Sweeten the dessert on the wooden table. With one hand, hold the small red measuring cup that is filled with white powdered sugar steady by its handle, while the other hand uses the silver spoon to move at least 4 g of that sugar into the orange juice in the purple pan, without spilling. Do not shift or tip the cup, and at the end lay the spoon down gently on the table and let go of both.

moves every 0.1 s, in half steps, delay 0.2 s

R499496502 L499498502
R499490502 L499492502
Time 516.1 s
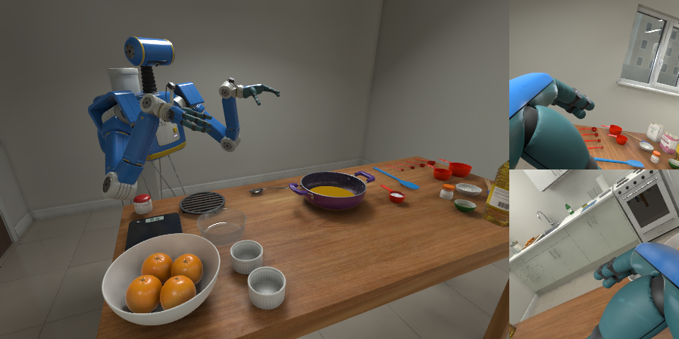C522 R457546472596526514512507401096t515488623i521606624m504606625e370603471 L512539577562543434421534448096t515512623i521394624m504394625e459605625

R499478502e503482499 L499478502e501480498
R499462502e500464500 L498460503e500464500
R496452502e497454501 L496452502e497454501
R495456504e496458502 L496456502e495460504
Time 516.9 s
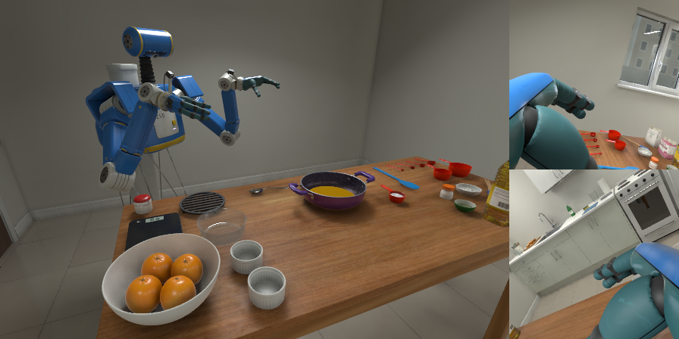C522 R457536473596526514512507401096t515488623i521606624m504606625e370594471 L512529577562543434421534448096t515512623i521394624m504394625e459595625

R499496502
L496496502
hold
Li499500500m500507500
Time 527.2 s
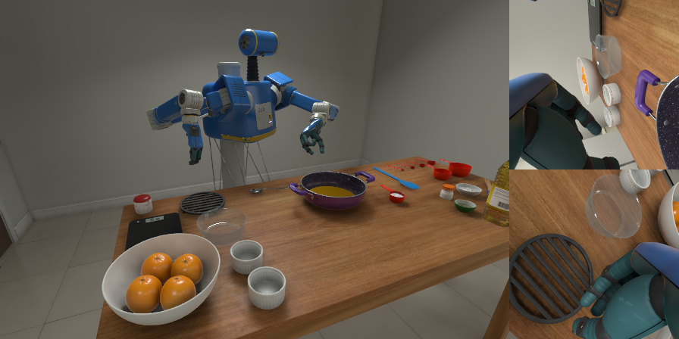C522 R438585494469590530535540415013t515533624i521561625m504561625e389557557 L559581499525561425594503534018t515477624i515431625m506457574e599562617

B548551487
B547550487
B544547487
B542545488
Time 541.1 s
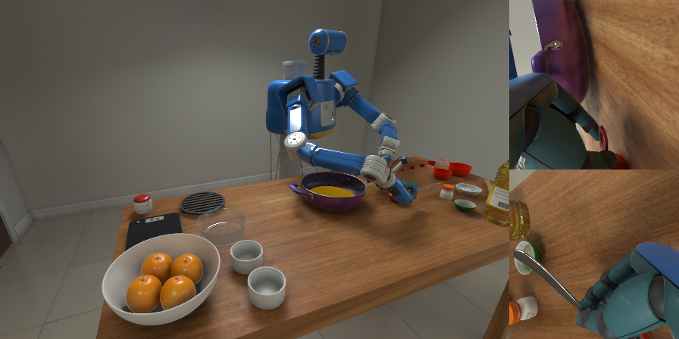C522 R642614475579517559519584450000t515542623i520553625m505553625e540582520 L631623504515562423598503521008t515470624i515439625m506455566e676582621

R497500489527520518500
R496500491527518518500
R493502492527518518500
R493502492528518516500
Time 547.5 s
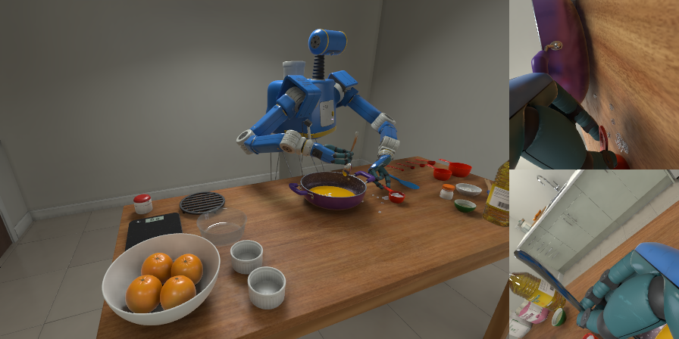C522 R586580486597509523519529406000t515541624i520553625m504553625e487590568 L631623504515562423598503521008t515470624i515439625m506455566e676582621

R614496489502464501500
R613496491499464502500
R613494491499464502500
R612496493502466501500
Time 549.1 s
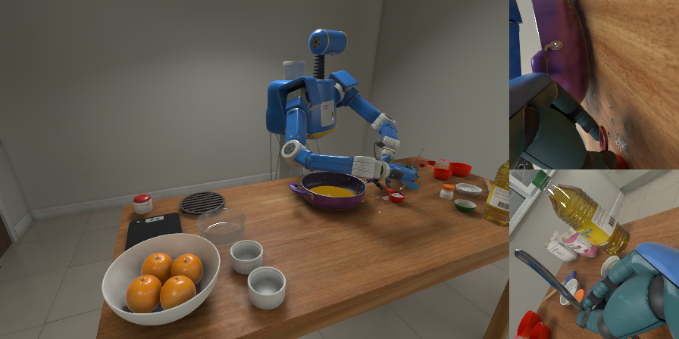C522 R640594482566509574569531435000t515541624i520553625m504553625e539592527 L631623504515562423598503521008t515470624i515439625m506455566e676582621

hold
hold
hold
R501512503499496497500
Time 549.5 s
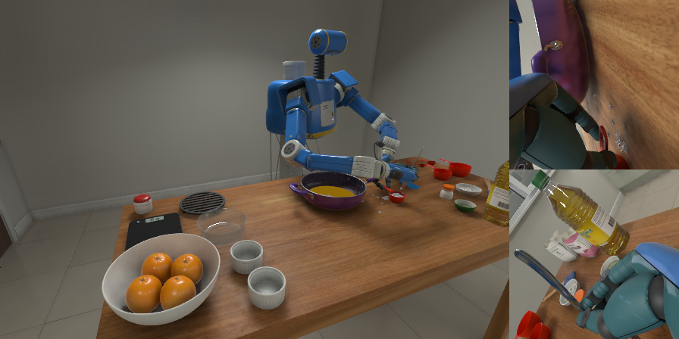C522 R640594482566509574569531434000t515541624i520553625m504553625e539592527 L631623504515562423598503521008t515470624i515439625m506455566e676582621

R501528503499492495500
R501540503499492495500
R500540504498496496500
R500538504502500504500
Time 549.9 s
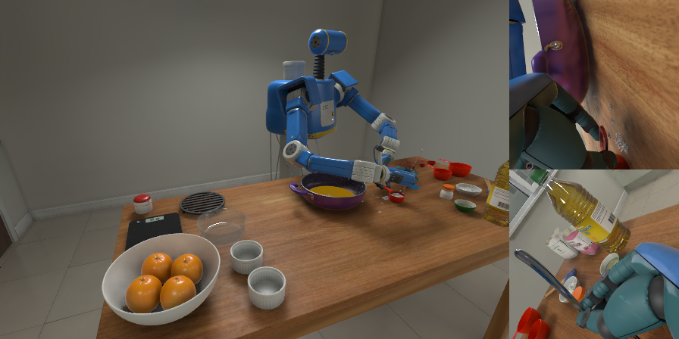C522 R639598482564508576571529437000t515541624i520553625m504553625e541593528 L631623504515562423598503521008t515470624i515439625m506455566e676582621

R502534501506502513500
R505524496513506521500e498484487
R507514495516510525500
R507508495518512529500
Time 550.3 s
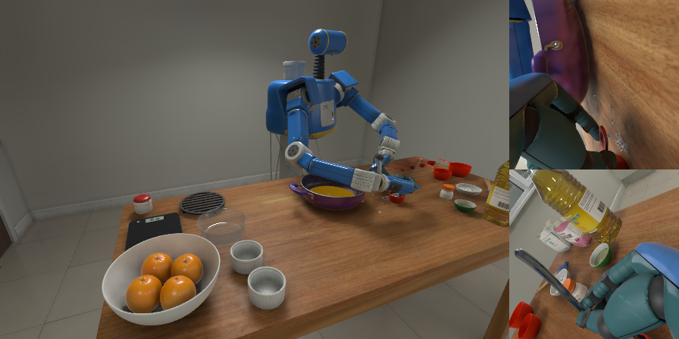C522 R640606481564509576570534438000t515541624i520553625m504553624e544594528 L631623504515562423598503521008t515470624i515439625m506455566e676582621

R507508495520512530500
R506508494521510528500
R504510493522510526500
R504510493520512525500
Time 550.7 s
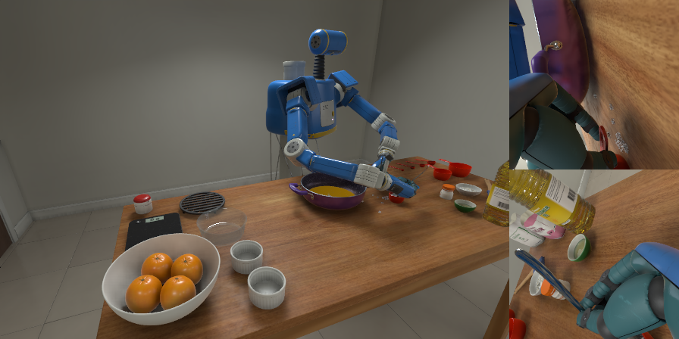C522 R641609480568511573557555439000t515541624i520553625m504553624e542591525 L631623504515562423598503521008t515470624i515439625m506455566e676582621

R502510492519512527500
R504508493520514525500
R500508491521518524500
R500508491522520522500
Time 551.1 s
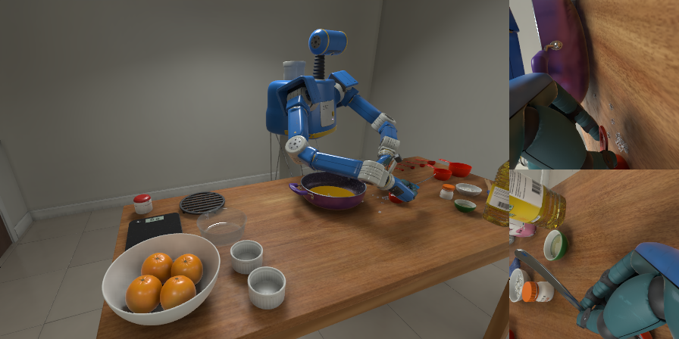C522 R642612478571513569542572444000t515541624i520553625m504553624e543587523 L631623504515562423598503521008t515470624i515439625m506455566e676582621

R499504490522520522500
R499502490523518520500
R498502492523520520500
R498502492524520518500
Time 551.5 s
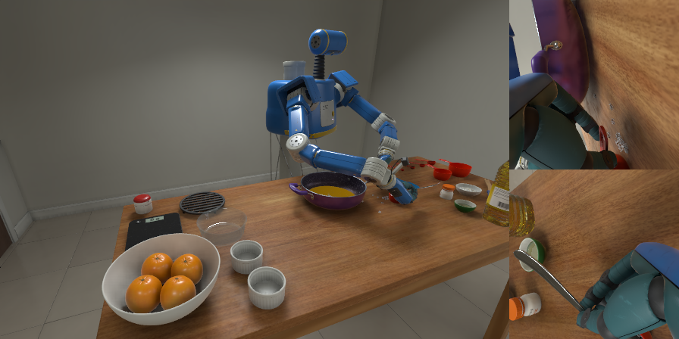C522 R643614475578514562523585452000t515541624i520553625m504553625e543584521 L631623504515562423598503521008t515470624i515439625m506455566e676582621

R496500491524518518500
R494500490525518517500
R494502490527518518500
R495502493528518516500
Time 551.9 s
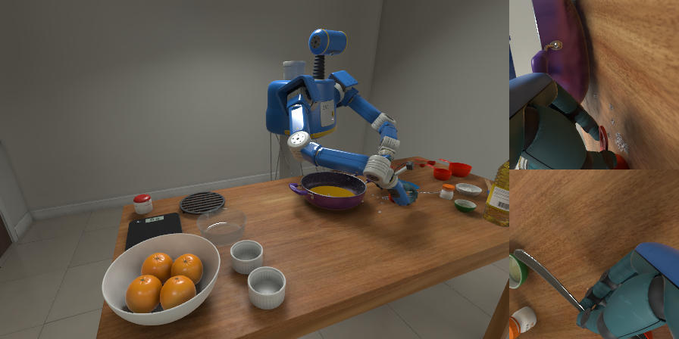C522 R642615472583514554507593465000t515541624i520553625m504553625e544581519 L631623504515562423598503521008t515470624i515439625m506455566e676582621

R492502493528518516500
R491504495527518513500
R490504497529518514500
R492502498530516512500t502525488m501491495
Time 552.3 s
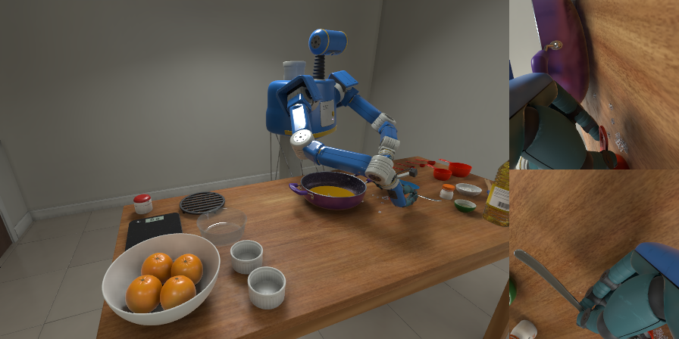C522 R641616470588514546493598484000t515541624i520553625m504553625e546579518 L631623504515562423598503521008t515470624i515439625m506455566e676582621

R491498500530514512500
R491498500530514512500
R489494503529516510500
R488472505527516509500
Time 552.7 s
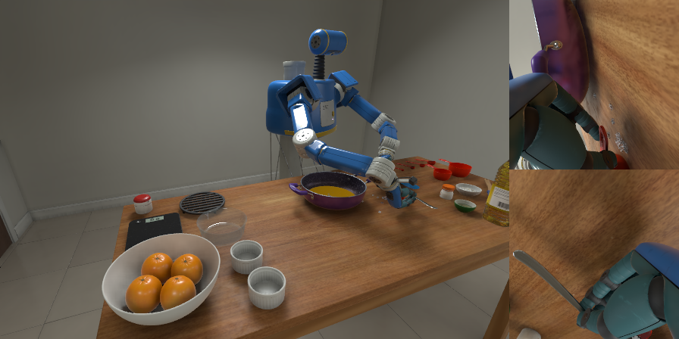C522 R639617469592513538484599505000t515541624i520553625m504553625e549578517 L631623504515562423598503521008t515470624i515439625m506455566e676582621

R485450505524512507500e486478492
R479426504516508504500
R468420507508504502500
R447424509502502501500
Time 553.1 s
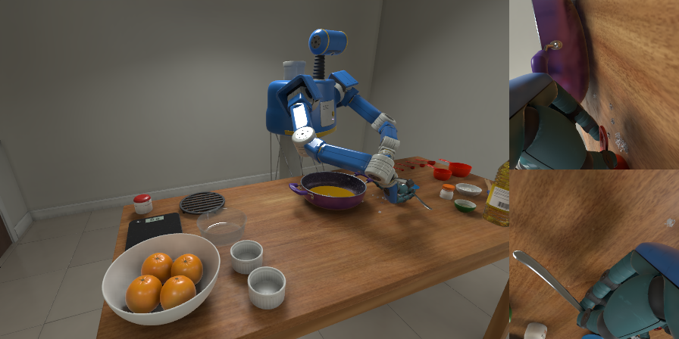C522 R637612468594511531481595524000t515541624i520553625m504553625e548576516 L631623504515562423598503521008t515470624i515439625m506455566e676582621

R431438511
R415458511498500499500
R407476514
R403490516498498499500
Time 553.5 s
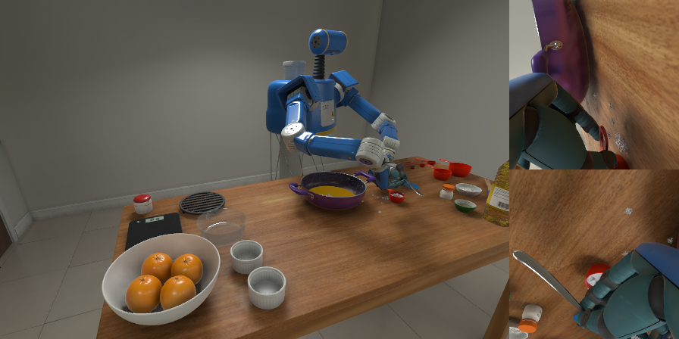C522 R627598470595512530480595526000t515541624i520553625m504553625e537571515 L631623504515562423598503521008t515470624i515439625m506455566e676582621

R402492515497498498500 Lt499495499
R402494515
R404494514
R403494516498500499500
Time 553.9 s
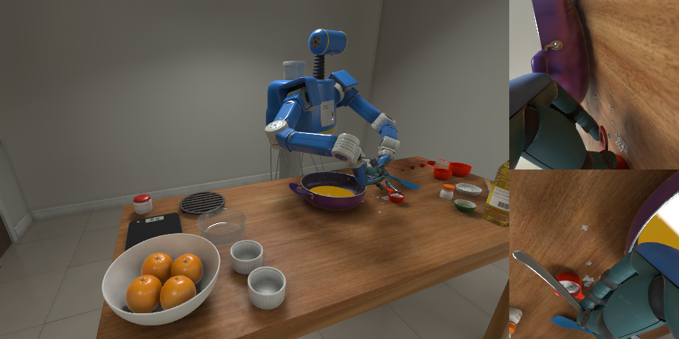C522 R608597472595512530481595524000t515541624i520553625m504553625e520569520 L631623504515562423598503521008t515470624i515439625m506455566e676582621

R403494516
R404494514498500499500
R409494515497498501500
R421496513
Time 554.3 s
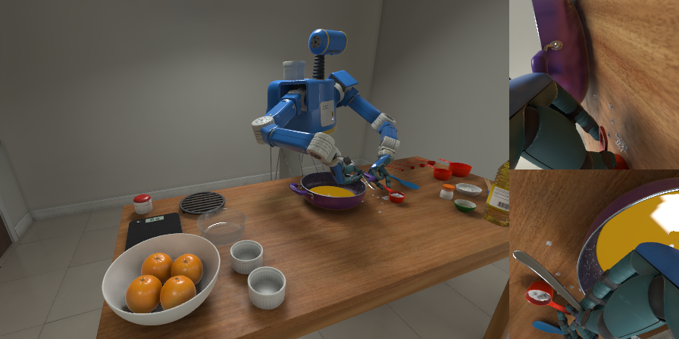C522 R589596475595512529481596523000t515541624i520553625m504553625e506565527 L631623504515562423598503521008t514470624i515439626m506455566e676582621

R437496513498498499500
R463496509
hold
hold
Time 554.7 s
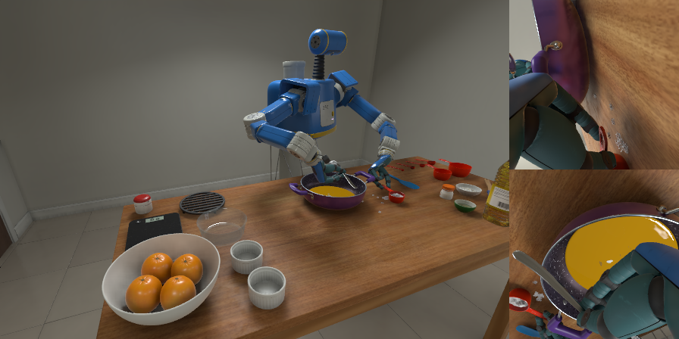C522 R574596477595512530481596521000t515541624i520553625m504553625e497562533 L631623504515562423598503521008t514470624i515439625m506455566e676582621

hold
hold
hold
R500492500484500496500e489492507
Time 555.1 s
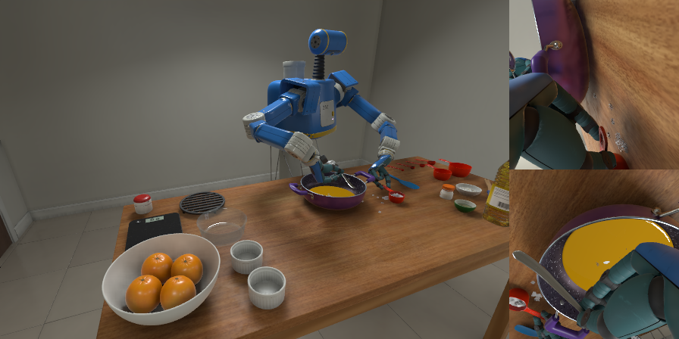C522 R574596477595512530481596521000t515541624i520553625m504553625e496562533 L631623504515562423598503521008t514470624i515439625m506455566e676582621

R502486497469502494500e478494518 Lt502495499
R502482497459502491500
R501482498459500491500
R499486502460500489500
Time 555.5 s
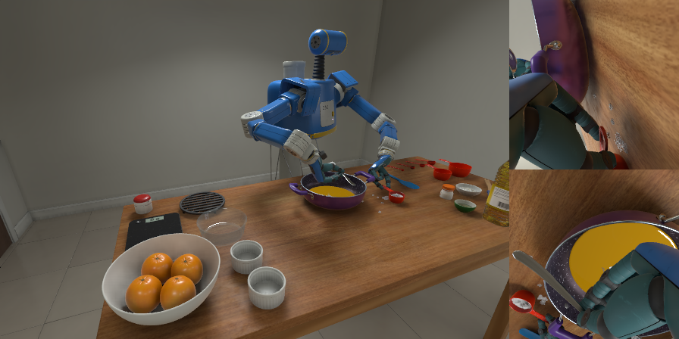C522 R574595476595513528484598509000t515541624i520553625m504553625e494561535 L631623504515562423598503521008t515470624i515439625m506455566e676582621

R499486502459502491500
R500486504460502489500
R499484506459500491500
R499488511461500492500
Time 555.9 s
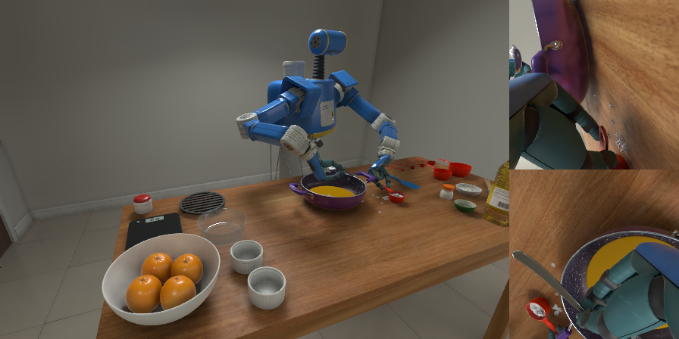C522 R574593475596514524490598482000t515541624i520553625m504553625e489564541 L631623504515562423598503521008t515470624i515439625m506455566e676582621

R499490511461500492500
R499492511462500490500
R499494511460500489500
R498496512460502489500
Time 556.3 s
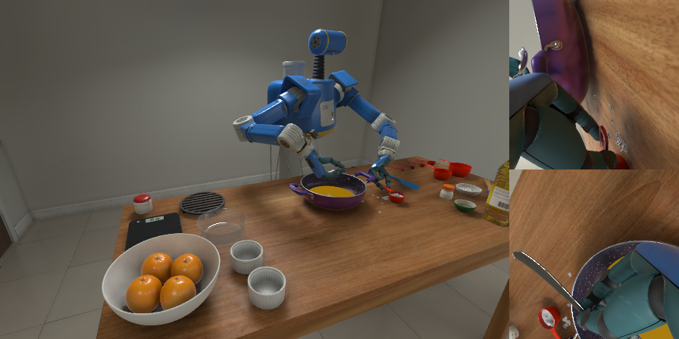C522 R574591476597514520496590456000t515541624i520553625m504553625e485568549 L631623504515562423598503521008t515470624i515439625m506455566e676582621

R497498514460502489500
R497500514459500491500
R497504517459500491500
R496502519461500492500
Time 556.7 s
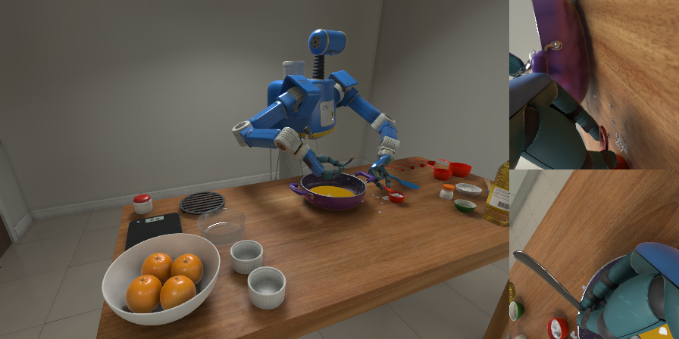C522 R573591478598512516501575434000t515541624i520553625m504553625e483576558 L631623504515562423598503521008t515470624i515439625m506455566e676582621

R494500522462500490500
R494496527459500491500 Lt500495499
R495498529459500491500t504525488
R494498531459500491500
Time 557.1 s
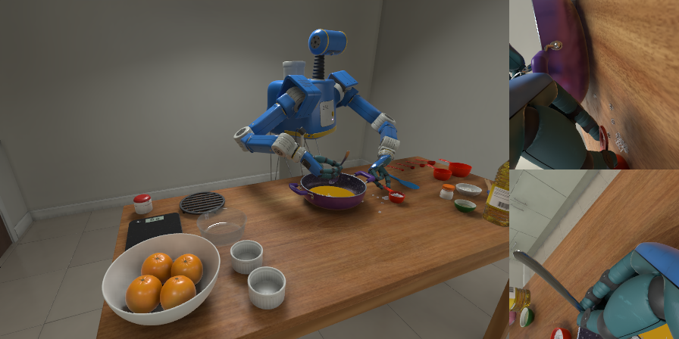C522 R573592481599511513505555416000t515541624i520553625m504553625e484586568 L631623504515562423598503521008t515470624i515439625m506455566e676582621

R495498529462500490500
R496498519474500492500
hold
hold
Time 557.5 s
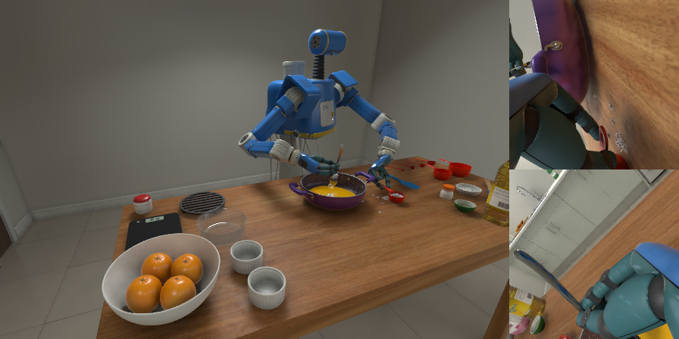C522 R572592486599508510507530405000t515541624i520553625m504553624e489596579 L631623504515562423598503521008t515470624i515439626m506455566e676582621

hold
hold
R500496504
hold
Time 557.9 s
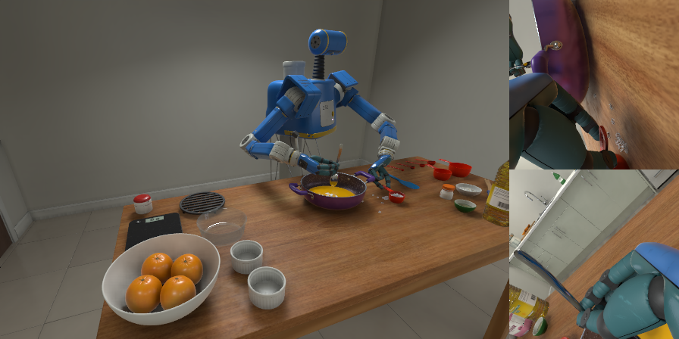C522 R571592487599507510508528404000t515541624i520553625m504553624e491598581 L631623504515562423598503521008t515470624i515439626m506455566e676582621

hold
hold
hold
hold
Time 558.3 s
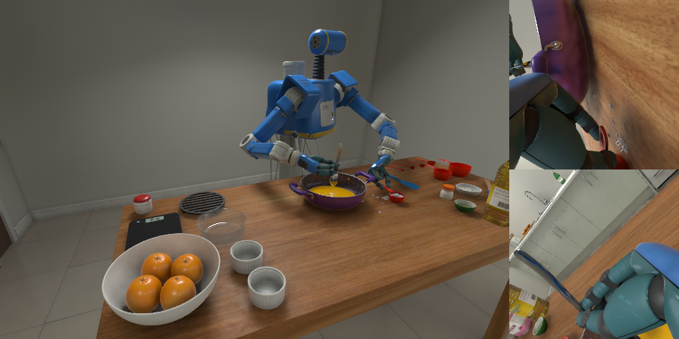C522 R571592487599507510508528404000t515541624i520553625m504553624e491598581 L631623504515562423598503521008t515470624i515439626m506455566e676582621

hold
hold
R483472509498492515500e471464486
R465450517496486528500e448432477
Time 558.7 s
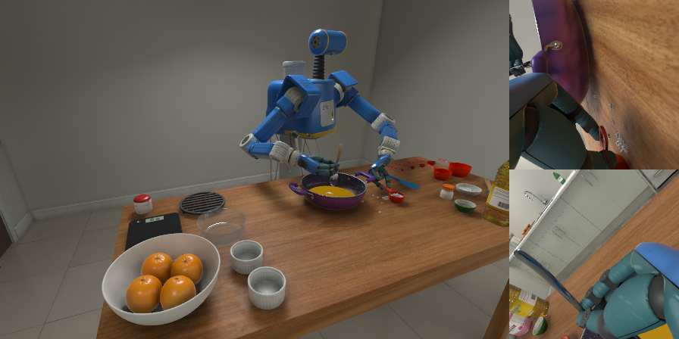C522 R571592487599507510508528404000t515541624i520553625m504553624e491598581 L631623504515562423598503521008t515470624i515439626m506455566e676582621

R450438522496480539500
R444444526496476544500
R438450529496472551500
R434460531499470555500
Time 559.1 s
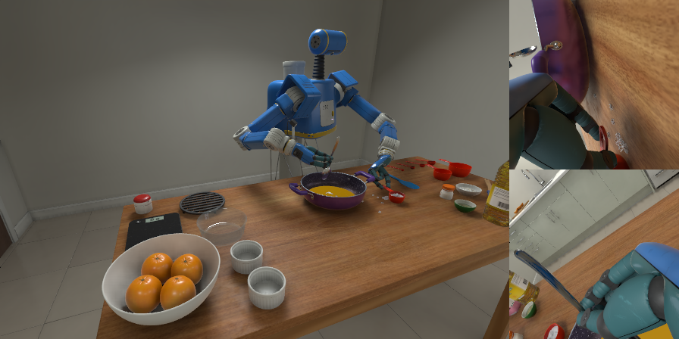C522 R564584490595526520512529405000t515541624i520553625m504553624e483588578 L631623504515562423598503521008t515470624i515439626m506455566e676582621

R433472533500468557500
R433484533501466558500
R431502532502466557500e490446473
R431516532504468558500e501476473
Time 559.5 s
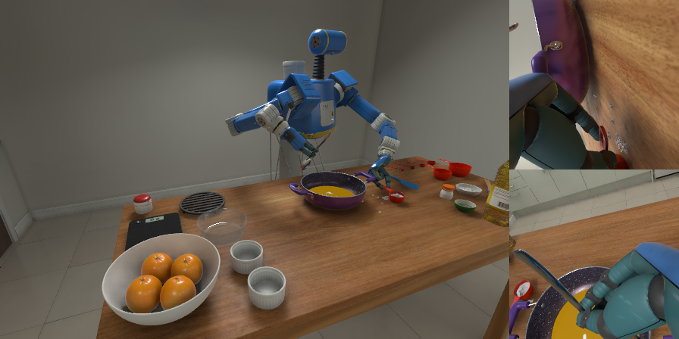C522 R551579496573558536519534408000t515541624i520553625m504553624e474569574 L631623504515562423598503521008t515470624i515439626m506455566e676582621

R430534534507470557500e503486479
R432548535508468558500e497470485
R434564536509470556500e496468491
R438572532509472553500e500486491
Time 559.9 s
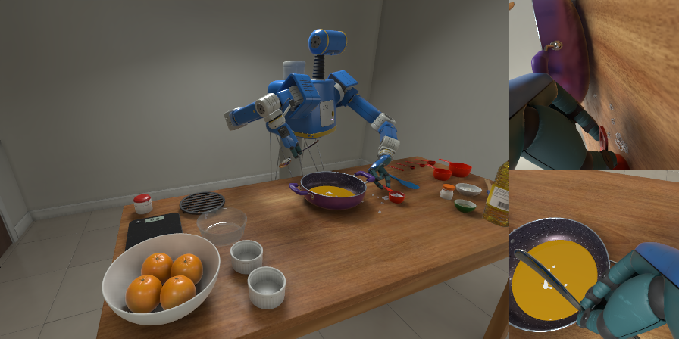C522 R536585503537578551523545414000t515541624i520553625m504553624e473561569 L631623504515562423598503521008t515470624i515439626m506455566e676582621

R441582531511474550500e502494492
R445586528511476545500
R450588527510480543500
R454588524510482538500
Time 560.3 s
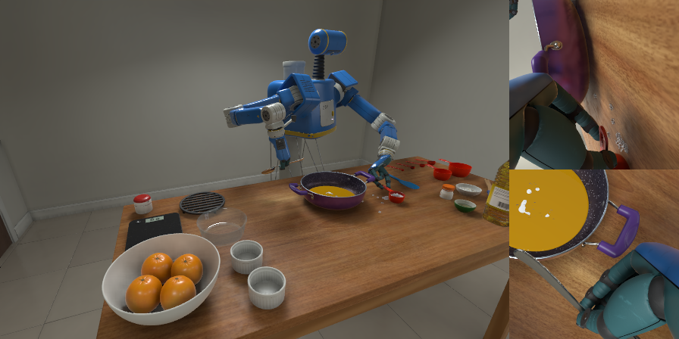C522 R522600509499580560520559422000t515541624i520553625m504553624e472558568 L631623504515562423598503521008t515470624i515439626m506455566e676582621

R463580520508486530500
R472568516506490522500
R484552512502494513500
R492540507501496507500
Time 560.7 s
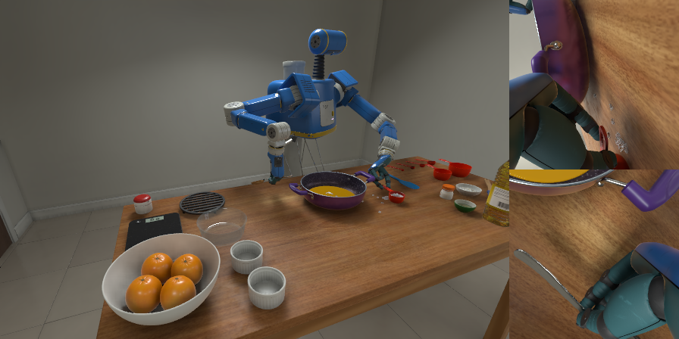C522 R513617514474572564514569429000t515541624i520553625m504553624e472554566 L631623504515562423598503521008t515470624i515439626m506455566e676582621

R498530503
R501524503
R501518503
R501514503
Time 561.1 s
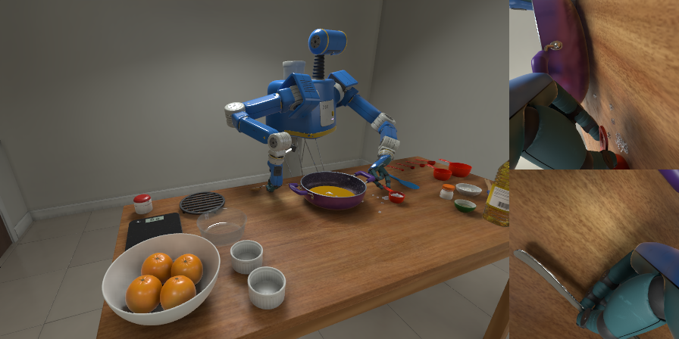C522 R511625515469570564512570430000t515541624i520553625m504553624e473555564 L631623504515562423598503521008t515470624i515439626m506455566e676582621

hold
hold
hold
hold
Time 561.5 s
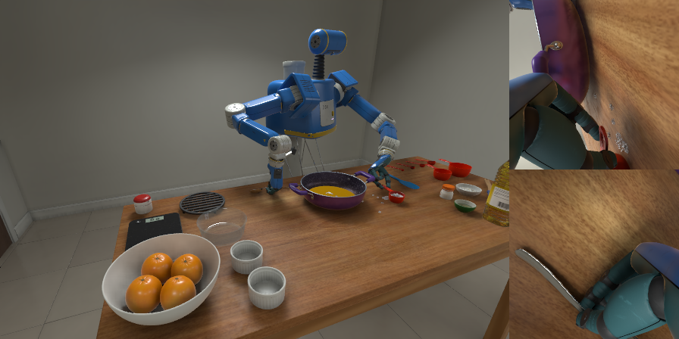C522 R511628514469570564512570429000t515541624i520552625m504552624e474557564 L631623504515562423598503521008t515470624i515439626m506455566e676581621

hold
hold
Rt501514495i500491496m500496498 Lt500498499i501502499
R501496503t500499500i500499500m500499500 Lt500499500i500501500
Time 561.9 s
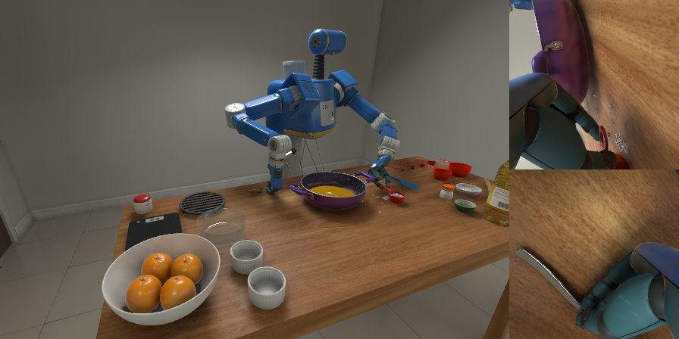C522 R511628514469570564512570429000t515541624i520552625m504552624e474557564 L631623504515562423598503521008t515470624i515439626m506455566e676582621

R499494502t500498500i500502500m500502500 Lt500502500i500498500
R500490500t500497500i500504500m500505500 L499496502t500504500i499496500
R502488497t500491500i500511500m500511500 L499488502t500509500i499490500m500500502
R506484494t500489500i500512501m500514501 L501478503t500507500i500491500m500502504
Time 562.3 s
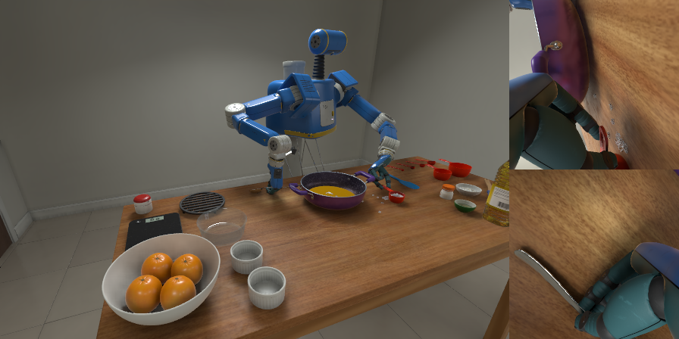C522 R511627514469570564512570430001t515538624i521554625m504553624e474557564 L631623504515562423598503521010t515471624i515437626m506455566e676582621

R508474486t500492500i500508501m501513501 L501458505t500504500m500501505
R511462481m501510501 L500440509i500499500m500500505
R513438477m500502500 L495420518m500500502
R513412477m500497500 L495408525m500500502
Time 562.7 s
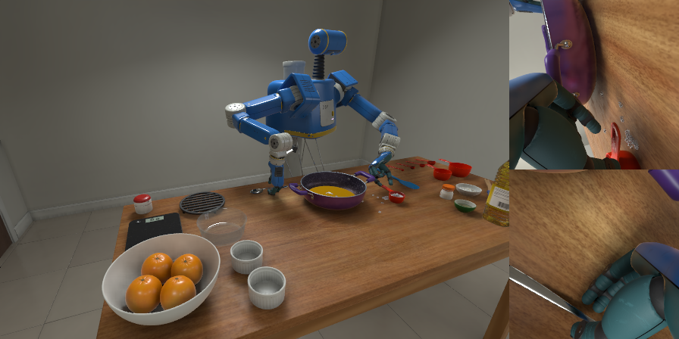C522 R512624512469570564512570430024t515528624i521565626m504568625e474556563 L631618504515562423598503521021t515478624i515428626m506457571e677580621

R510394483 L495402529t500499500m500500502
R507388488e503462483 L497404530
R504400493e504470484 L496420528
R502420497e506480485 L495438520
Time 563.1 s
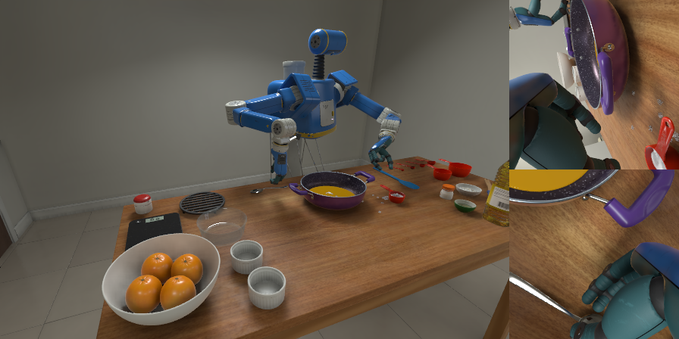C522 R515607508469570564512570429024t515528624i521566626m504567625e475552559 L630601509515562423598503521020t515478624i515429626m506457574e682574623

R500452500e504492493 L498464512
Re504494493 L497484505
hold
R501498503 L499498502
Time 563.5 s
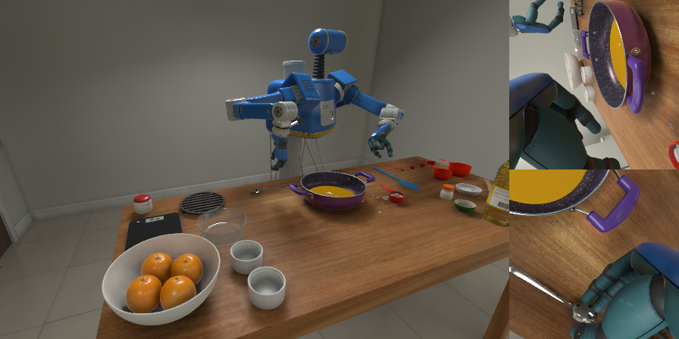C522 R515594507469570564512570429024t515528624i521566626m505566625e475548557 L629590512515562423598503521020t515478624i515429626m506457574e686569624

hold
hold
hold
R501498503
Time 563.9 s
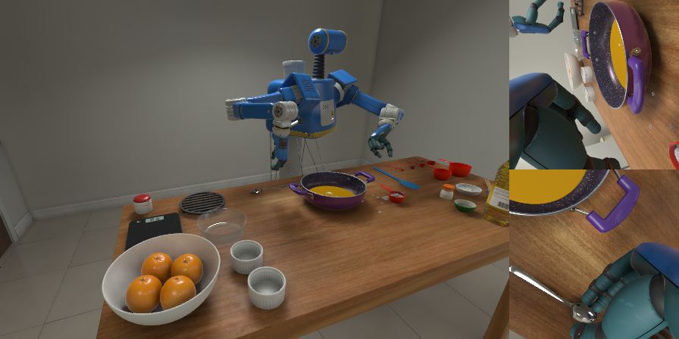C522 R515594506469570564512570430024t515528624i521566626m505566625e475547557 L629590512515562423598503521020t515478624i515429626m506457574e686569624

hold
hold
hold
hold
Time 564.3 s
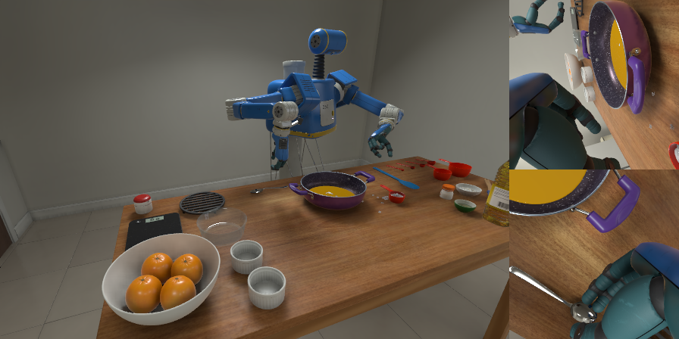C522 R515594506469570564512570430024t515528624i521566626m505566625e475547557 L629590512515562423598503521020t515478624i515429626m506457574e686569624

hold
hold
hold
hold
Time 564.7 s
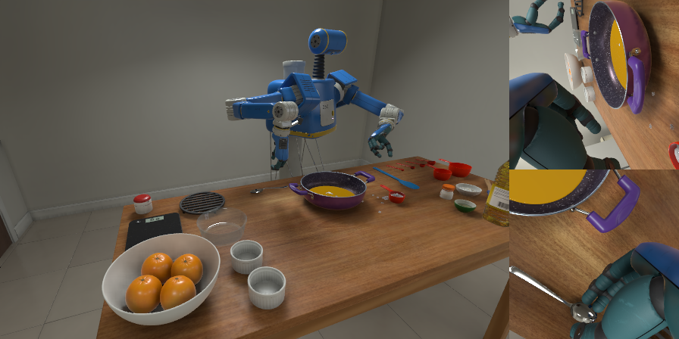C522 R515594507469570564512570430024t515528624i521566626m505566625e475547557 L629590512515562423598503521020t515478624i515429626m506457574e686569624

hold
hold
hold
hold
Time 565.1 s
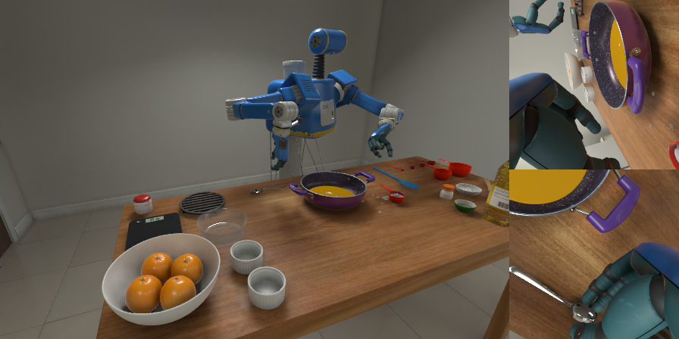C522 R515594507469570564512570430024t515528624i521566626m505566625e475547557 L629590512515562423598503521020t515478624i515429626m506457574e686569624

hold
hold
hold
hold
